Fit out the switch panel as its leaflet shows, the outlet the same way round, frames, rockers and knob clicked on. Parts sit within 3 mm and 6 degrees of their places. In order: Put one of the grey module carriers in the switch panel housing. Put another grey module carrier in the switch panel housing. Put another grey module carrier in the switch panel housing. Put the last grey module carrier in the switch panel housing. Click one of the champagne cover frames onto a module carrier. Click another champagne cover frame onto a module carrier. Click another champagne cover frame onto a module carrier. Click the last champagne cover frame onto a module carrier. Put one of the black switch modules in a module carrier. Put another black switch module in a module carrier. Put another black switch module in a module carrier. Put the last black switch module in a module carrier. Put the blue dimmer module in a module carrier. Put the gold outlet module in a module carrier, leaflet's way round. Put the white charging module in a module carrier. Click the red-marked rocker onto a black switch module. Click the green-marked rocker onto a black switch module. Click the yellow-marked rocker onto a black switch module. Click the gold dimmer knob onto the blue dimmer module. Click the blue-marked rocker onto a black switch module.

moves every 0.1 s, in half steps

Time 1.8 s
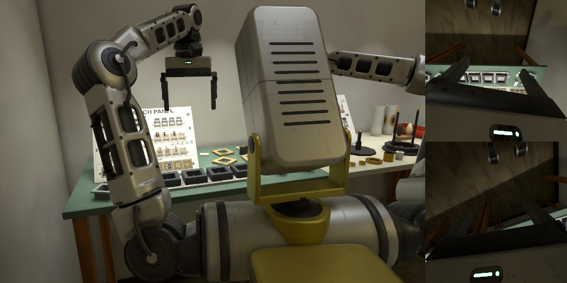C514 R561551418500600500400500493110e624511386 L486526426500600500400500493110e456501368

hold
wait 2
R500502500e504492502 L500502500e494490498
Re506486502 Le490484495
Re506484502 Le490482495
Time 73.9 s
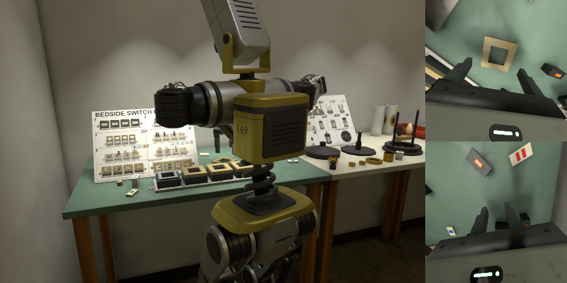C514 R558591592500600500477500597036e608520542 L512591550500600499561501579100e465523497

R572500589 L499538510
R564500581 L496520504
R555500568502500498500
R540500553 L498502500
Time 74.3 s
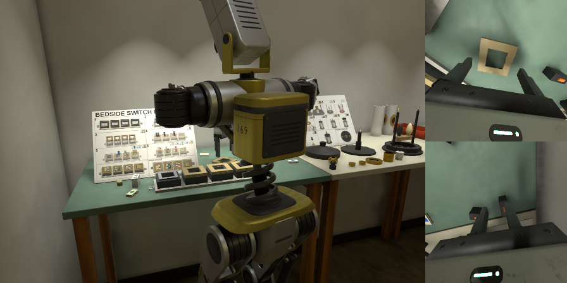C514 R574591611500600499478501598036e601523545 L512596551500600500561500579100e467527497

R527500538
R513500521
hold
hold
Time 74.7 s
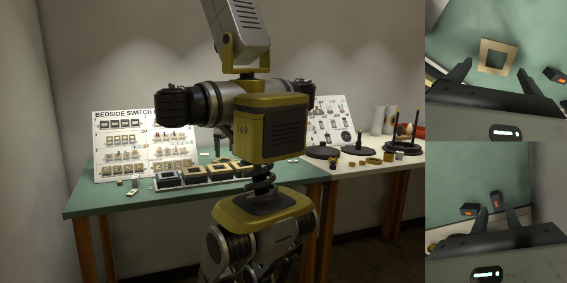C514 R576591615500600499478501598036e597524547 L512596551500600500561500579100e467527497

hold
L498512500
R500500500500502500500 L498524500
L498534502500502500500e508516501
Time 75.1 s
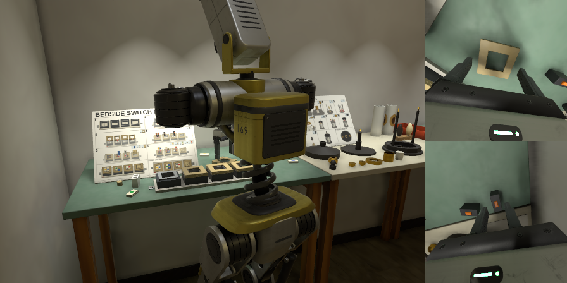C514 R576591615501600500479501598036e597524547 L512600551500600500561500579100e467528497

L500538502e512516501
L500534500
L500526500
L500514500
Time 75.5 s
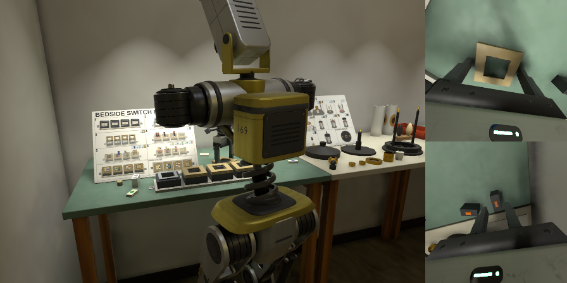C514 R576591615501600500479501598036e597524547 L512607552500600500562500579100e469532497

L500504500500500500474
hold
hold
hold
L500498500
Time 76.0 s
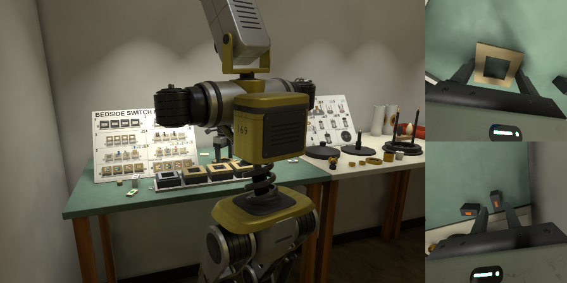C514 R576591615500600500479501598036e597524547 L512607552500600500562500579085e469532497

L500486500
L500470500
L498448496
L495430486
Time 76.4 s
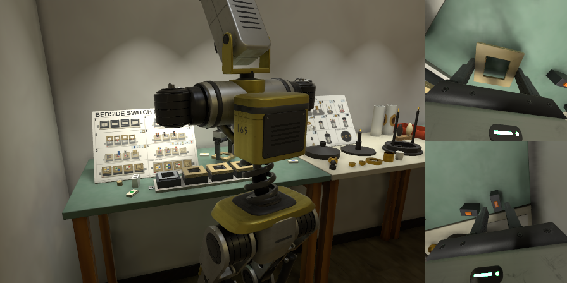C514 R576591615500600500479501598036e597524547 L511598551500600500562500579085e467528497

Re502500500 L484430465e448446494
L472446440e427446485
L460470417498496500500e414458476
Re500494502 L449490402498492500500
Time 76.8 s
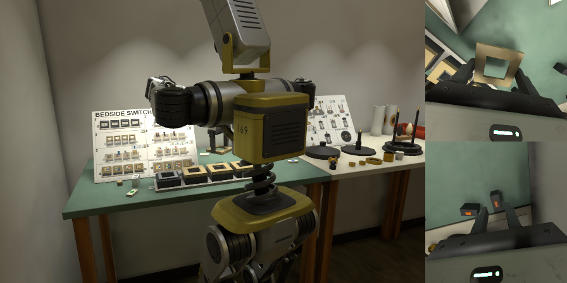C514 R576591615500600499479501598036e597524547 L505588536500600501560500580085e452517494

L437498401498482500500
L427500404498472500500
L418502410498462500500
L414502416498454500500
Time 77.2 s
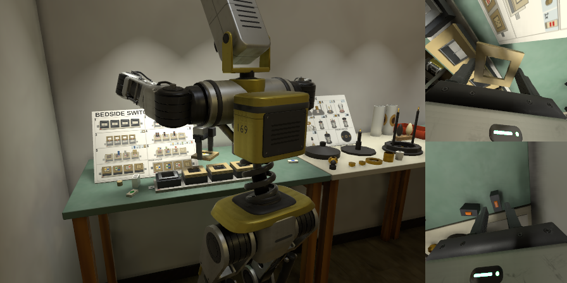C514 R576591615500600499479501598036e596523547 L488588516500600501540499592085e431513482

L412502419498450502500e417486424
L409502423498446502500e422484414
L407502425498444500500e425490402
L407502427498444500500e435494397
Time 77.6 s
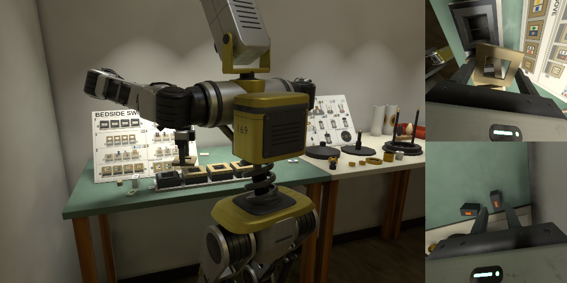C514 R576591615500600499479501598036e597523547 L469588499500600501500499600085e413510463

L417508434498448502500
L432514445498458502500
L456518465498474500500
L479520484498488500500
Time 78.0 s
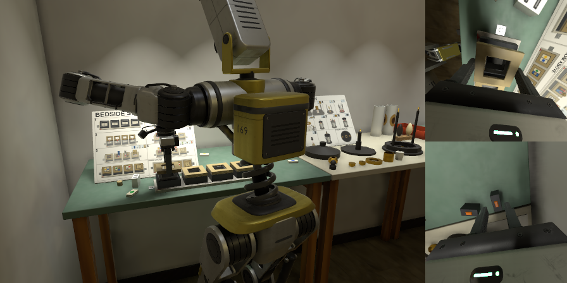C514 R576591615500600500479501598036e597524547 L457590489500600500475500597085e405512445

L492514495
L498506500500498500500
hold
L500500500
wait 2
L500502500
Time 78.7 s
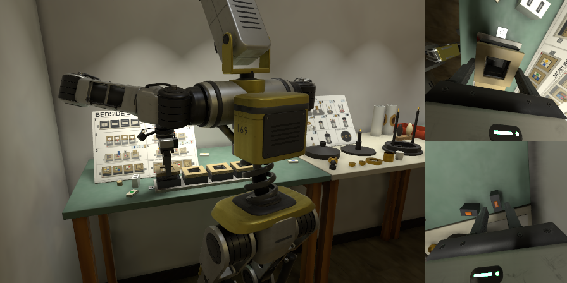C514 R576591615501600500479501598036e597524547 L456592488500600500472500596085e404513444

L500506500
L502510500
L502512500
L502512500
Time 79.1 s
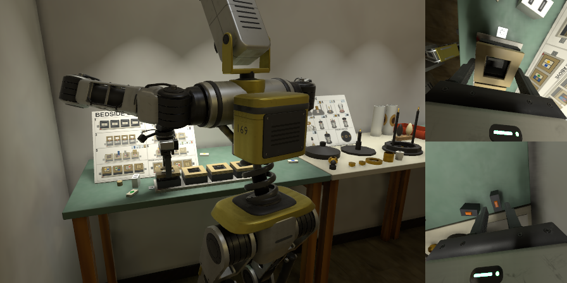C514 R576591615501600500479501598036e597524547 L456594488500600500473500596085e404514445

L500512500
L500510500500502500500
L500510500
L500512498
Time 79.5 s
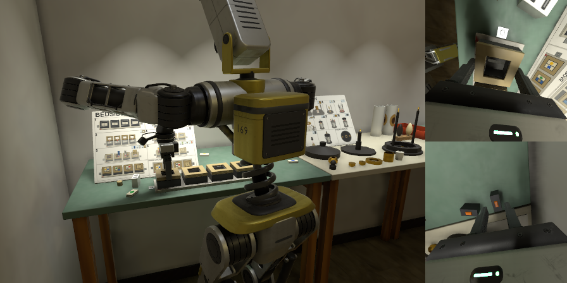C514 R576591615501600500479501598036e597524547 L456596488500600500473500596085e404515445

L500512500
L500516500
L500522500
L500526500
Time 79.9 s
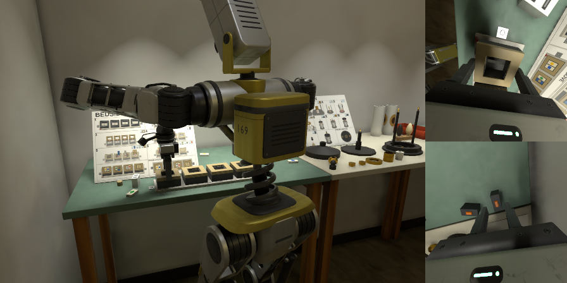C514 R576591615500600500479500598036e597524547 L456597488500600500473500596085e404516445

L500500502
hold
hold
hold
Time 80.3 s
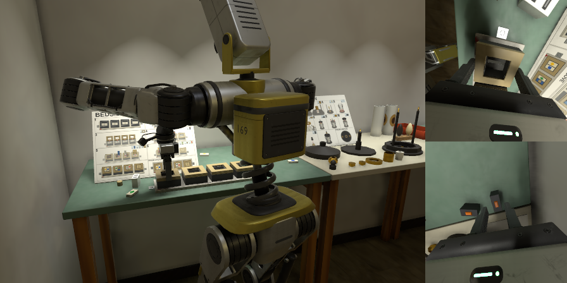C514 R576591615501600500479500598036e597524547 L456597488500600500473500596085e404516445

hold
hold
R502510500500498500500
R502520500
R502528502500498502500
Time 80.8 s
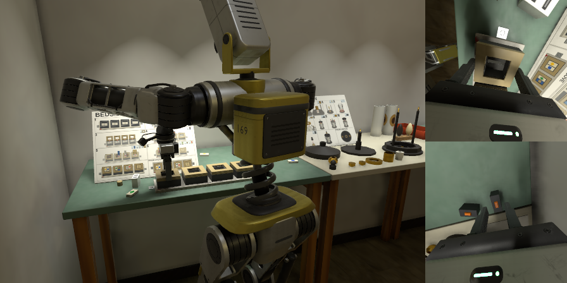C514 R577593615501600500478500598036e596525547 L456597488500600500473500596085e404516445

R500528502
R500526500
R500520500
R500512500
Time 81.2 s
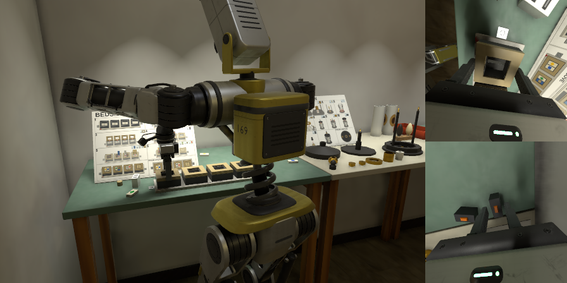C514 R577598615500600500477500597036e595527547 L456597488500600500473500596085e404516445

R498504502502500500474 L500500500500500500510
L500500500500500500508
R502500500
hold
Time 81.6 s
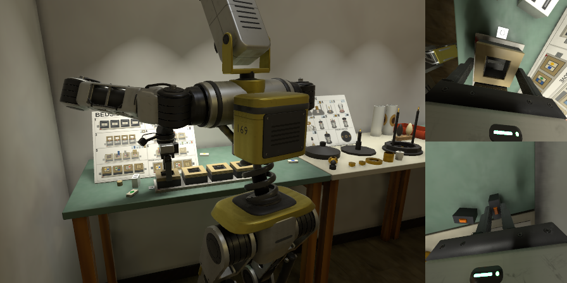C514 R577599615500600500477500597020e596527547 L456597488500600500473500596093e404516445

R500498500 L500498500
R500486500 L500488500
R498470500 L498476500
R496446494500498500500 L490458499
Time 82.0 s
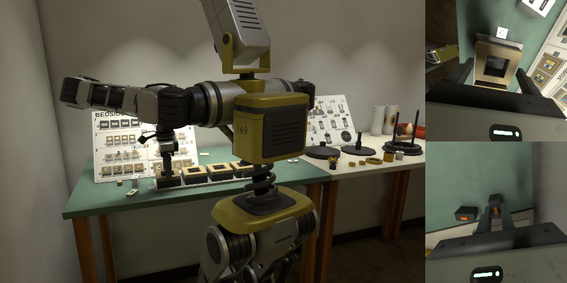C514 R577596615500600500477499597020e597526547 L456594488500600500473500596093e404515444

R491430483498494500500 L476448496500502500500
R475436460498482500500 L447458490500506500500
R459454435500472500500 L417474486500510500466
R446474414500464500500 L399488483500512500500e489508409
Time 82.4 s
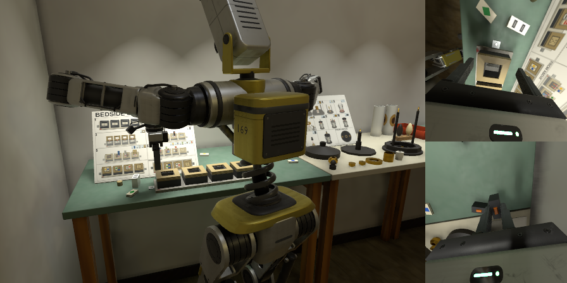C514 R573584609500600500468500595020e605519543 L447585487500600500476500597093e402513431

R439492401498460500500 L393496480500514500500e494514413
R435502397498458500500 L391500482500514500500e499516424
R435502397498456500500 L393502482500512500500e503516436
R435500395498456500500 L403502485500512502500e503514454
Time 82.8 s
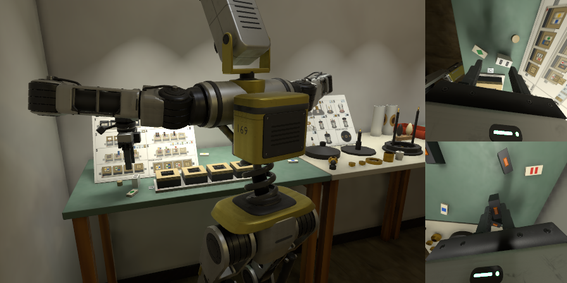C514 R559581587500600501441500581020e613518539 L424585483501600500486500599059e401516414

R435500397498458502500 L419502486500510502500e504510472
R435502397498458502500 L445500490500506502500
R433502397498456500500e479492513 L466500496500504502500
R435502397498456500500e469486518 L484500499
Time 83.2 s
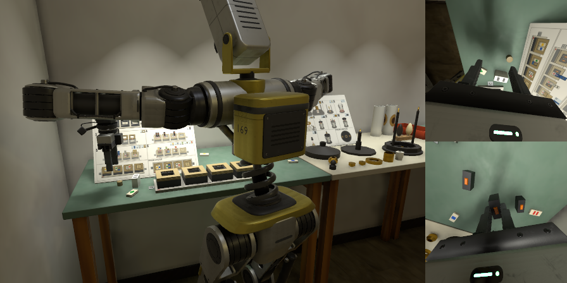C514 R544581562500600501416500554020e612517540 L408585480500600500493500600059e402517409

R435500397498456500500
R435500397498456500500 L500500500500500500500
R433502397498456502500
R433502397498458502500
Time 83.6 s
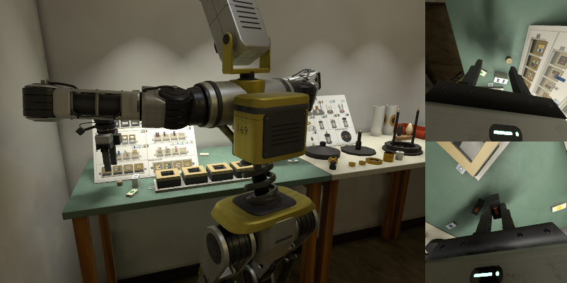C514 R530581539500600500403500522020e601515545 L407585480500600500493500600059e402518409

R435500397500458500500
R435500397500458500500e392486524
R437500399498458500500e385486516
R442500410498462500500e393492508
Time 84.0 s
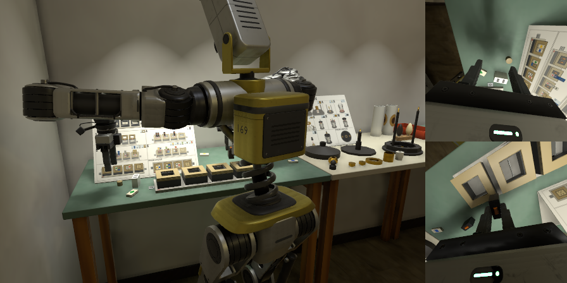C514 R516581516500600501400500490020e577512550 L407585480500600500493500600059e402517409

R451502422498468502500e406498499
R468504448498478502500
R482506473500488500500
R493504489
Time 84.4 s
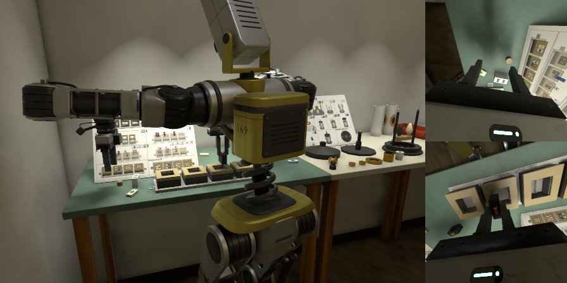C514 R508582504500600500404500473020e562512550 L407585480500600500493500600059e402517409

hold
R500500500
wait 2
R500502500
R500508500498498500500
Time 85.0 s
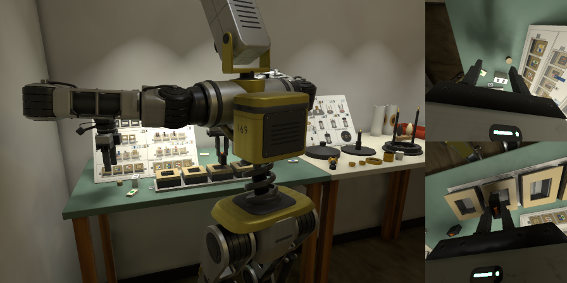C514 R508583503500600500404500472020e561512550 L407585480500600500493500600059e402517409

R498510500
R498512500
R500512500
R500512500
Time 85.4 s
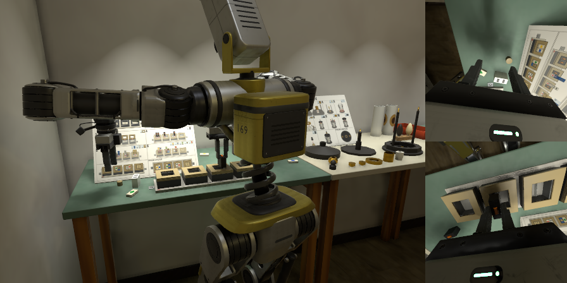C514 R508585503500600499404500472020e561514550 L407585480500600500493500600059e402517409

R500510500500500502500
R500510500
R500510500
R500512500
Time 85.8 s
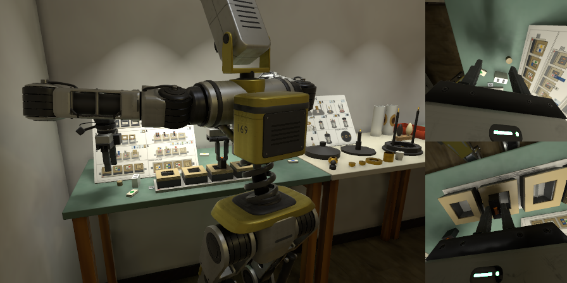C514 R508587503499600499404499472020e561516550 L407585480500600500493500600059e402517409

R500512500
R500510500
R500510500
R500512500
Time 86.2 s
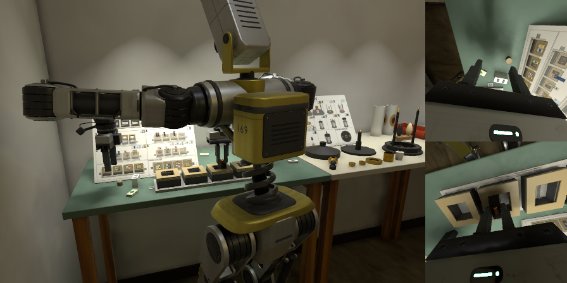C514 R508590503499600499404499472020e560517550 L407585480500600500493500600059e402517409

R500512500
R500510500
R500510500
R500512500
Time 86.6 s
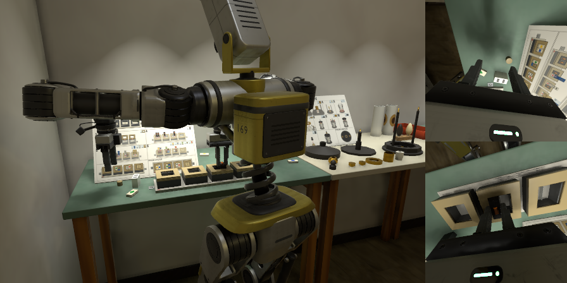C514 R508593503500600499404499472020e560519550 L407585480500600500493500600059e402517409

R500510500
R500506500
hold
hold
hold
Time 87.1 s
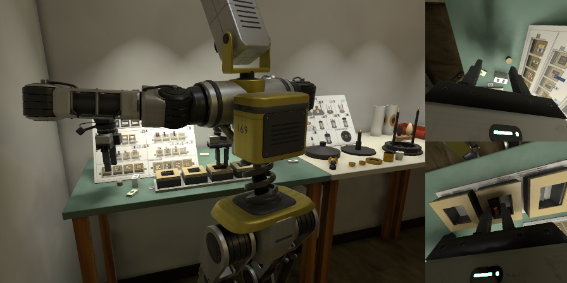C514 R508594503499600499404499472020e560520550 L407585480500600500493500600059e402517409

R500500500500500500510
R500500500500500500508
hold
hold
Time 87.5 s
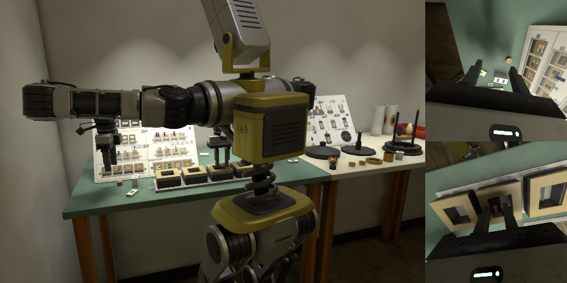C514 R508594503499600499404499472028e560520550 L407585480500600500493500600059e402517409

R500494500
R500484500
R506480506
R521482520500496500500
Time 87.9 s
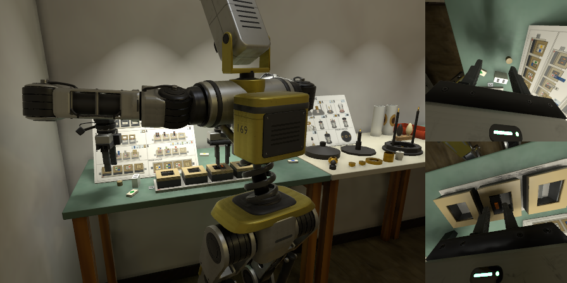C514 R508591504499600499404499472028e561518550 L407585480500600500493500600059e402517409

R541488537500494500500
R562494559500492500500
R577498572500490498531
R587498578500490498500e630492477
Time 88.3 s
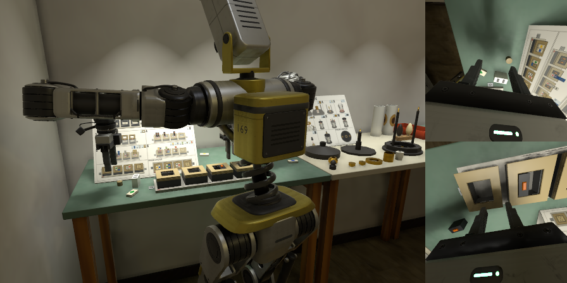C514 R521589516500600499406499466040e582517550 L407585480500600500493500600059e402517409

R588500583502488500500e631496463
R588500583502488500500e628506453
R587500578500490498500e610512448
R577502572500490498500e586510450
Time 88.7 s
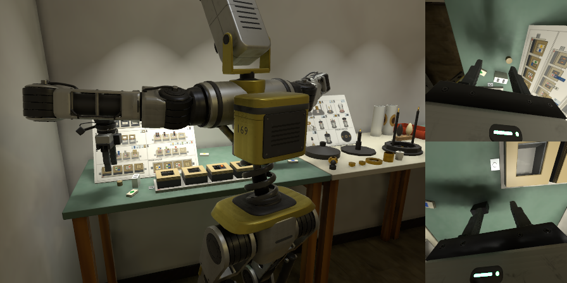C514 R542589536499600499410499457059e610517541 L407585480500600500493500600059e402518409

R560504558502492498500
R539506537502494498500
R521508520
R507504509
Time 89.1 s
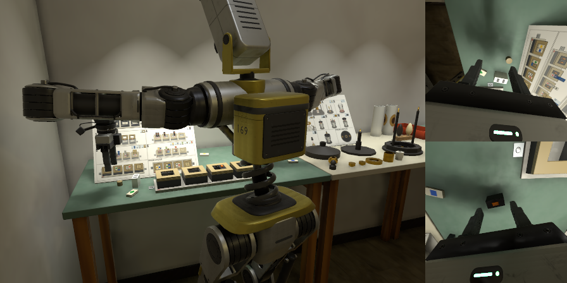C514 R550591543500600500411500454059e619519534 L407585480500600500493500600059e402518409

hold
hold
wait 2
R500510500
R500520500
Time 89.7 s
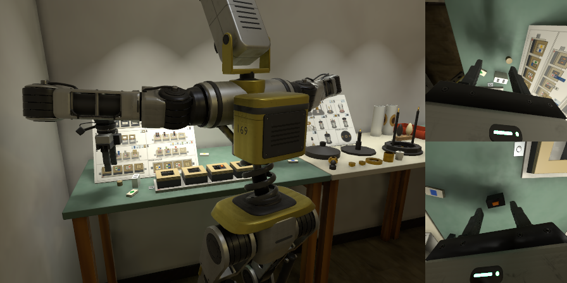C514 R550591543500600500411500454059e619520535 L407585480500600500493500600059e402518409

R502526500
R500528500500500502500
R500524500
R500520500
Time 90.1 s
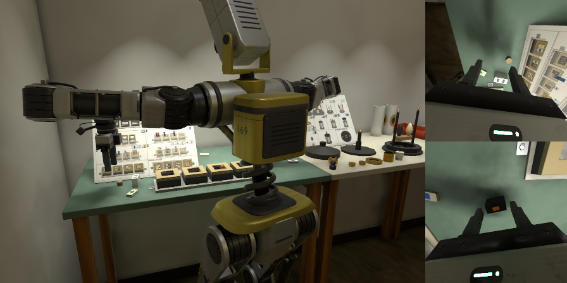C514 R550597543500600500411500454059e619521535 L407585480500600500493500600059e402518409

hold
R500504500500500500474
R500500500
hold
hold
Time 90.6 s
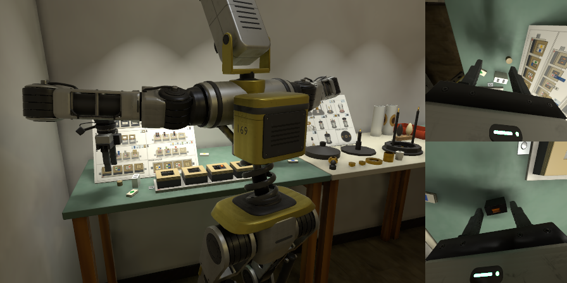C514 R550599543500600500411500454059e618522535 L407585480500600500493500600059e402518409

hold
hold
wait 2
R500498500
R500488500
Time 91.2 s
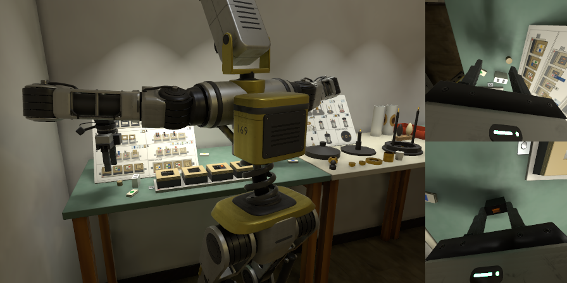C514 R550599543500600500411500454044e618522535 L407585480500600500493500600059e402518409

R498472500
R496448496500502500500
R487432491500508500500
R466436475500524500500e475468516
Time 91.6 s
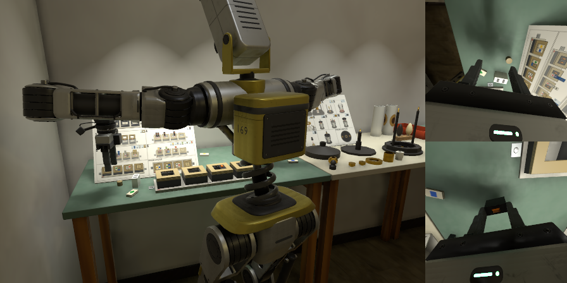C514 R549590542499600500411499455044e619519534 L407585480500600500493500600059e402518409

R441452462500542498500e445468538
R420474448498556498500e414470552
R408492439498564500500e394476555 L500500500
R402498437500568502500e384480548
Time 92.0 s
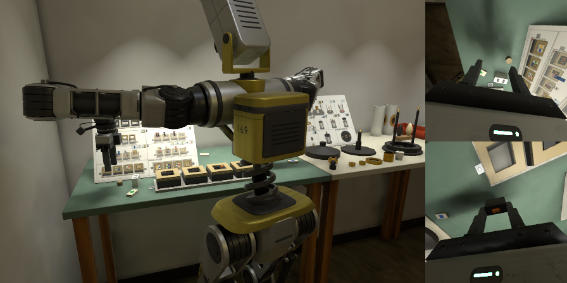C514 R535581533501600500401501488044e601512544 L407585480500600500493500600059e402517409

R400500435500570502500e373482537
R400500435500570502500e370486525
R400500435500570502500e367490510
R400500437498570502500e368492496
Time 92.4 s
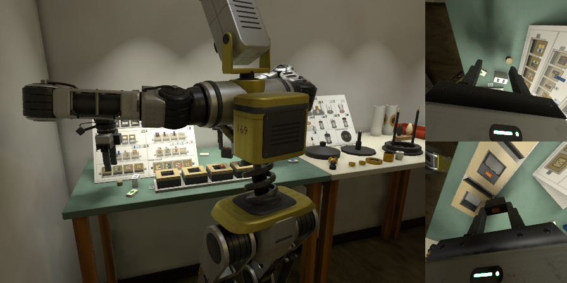C514 R511581517500600501411500546044e572509550 L407585480500600500493500600059e402517409

R400500437498568502500
R400500437500568502500
R404500437500568502500
R414500444500562502500
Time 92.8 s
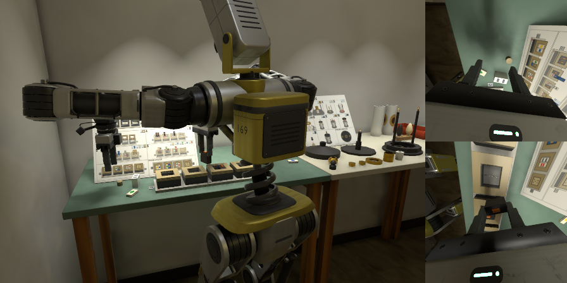C514 R489581502500600500445500584044e545508544 L407585480500600500493500600059e402517409

R427502453500552502500
R450504470500534502500
R473506484500518500500
R488504495500508500500
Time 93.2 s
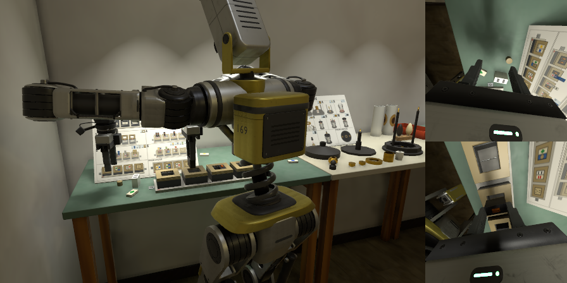C514 R478582495500600500469500595044e533509538 L407585480500600500493500600059e402517409

hold
hold
hold
hold
R500502500
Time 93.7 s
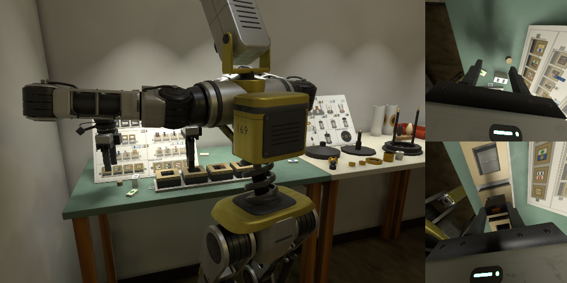C514 R477582494500600500471500596044e532510538 L407585480500600500493500600059e402517409

R500508500500502500500
R500512502
R500512502
R502510500
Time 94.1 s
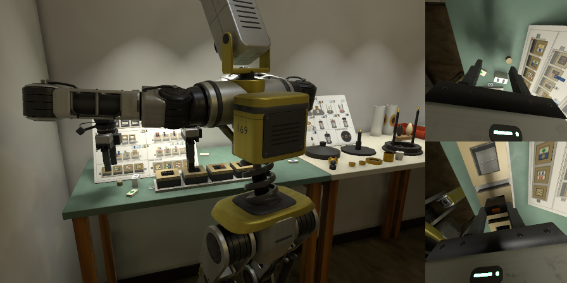C514 R477584495500600500472500596044e532511538 L407585480500600500493500600059e402517409

R502510500
R500512500
R498512500
R500510500
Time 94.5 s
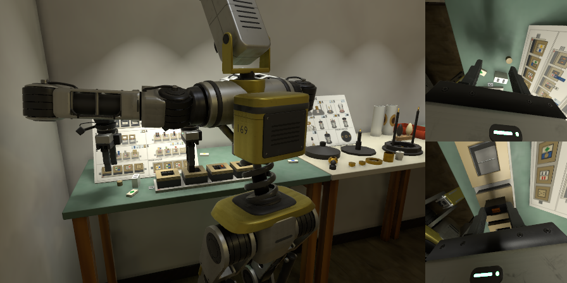C514 R477587495500600500472500596044e532512538 L407585480500600500493500600059e402517409

R500510500
R500512500
R500512500
R500510500
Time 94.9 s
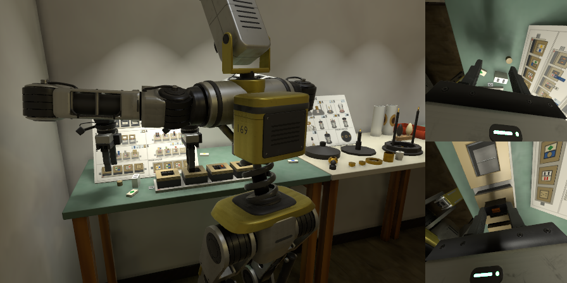C514 R478589495500600500472500596044e531513538 L407585480500600500493500600059e402517409

R500510500
R500512500
R500512500
R500510500
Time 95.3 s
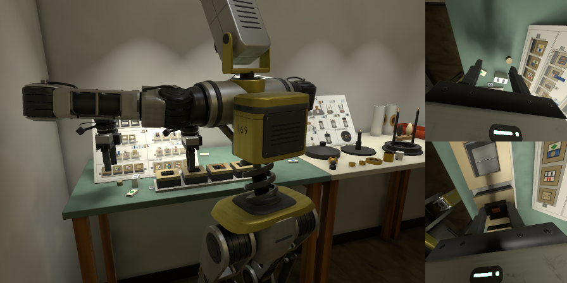C514 R478592495500600500472500596044e531515538 L407585480500600500493500600059e402517409

R500510500
R500512500
R500510500
hold
